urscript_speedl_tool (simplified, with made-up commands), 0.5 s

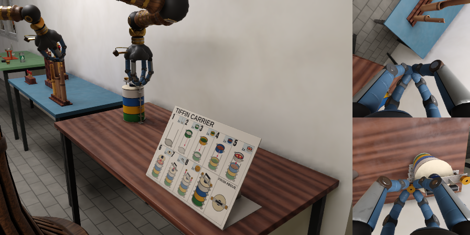R -176 365 1534, 1 100 0, 31 0 95, 21, tips 0 -20 178, 19 0 178, 0 20 178, -21 0 178. L -615 288 1720, 19 82 54, -64 -32 70, 6, tips 0 14 175, 6 1 175, -2 -11 175, -8 2 175. Base. Camera 581, 0 34 94, 100 0 0

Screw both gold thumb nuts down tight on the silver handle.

right: speedl(in_tool([0.000, 0.000, -0.004, 0.00, 0.00, 0.00]), a=5)
right: rq_move(218)
right: set_thumb([0.000, -0.006, 0.002])
right: set_index([0.008, 0.000, 0.001])
right: set_middle([0.000, 0.008, 0.001])
right: set_ring([-0.006, 0.000, 0.001])
left: speedl(in_tool([0.000, 0.000, 0.000, 0.00, 0.00, 0.00]), a=5)
left: rq_move(242)
left: set_thumb([0.000, 0.020, 0.012])
left: set_index([0.030, -0.002, 0.019])
left: set_middle([0.002, -0.030, 0.018])
left: set_ring([-0.029, 0.002, 0.017])
set_base([0.000, 0.000, 0.000])
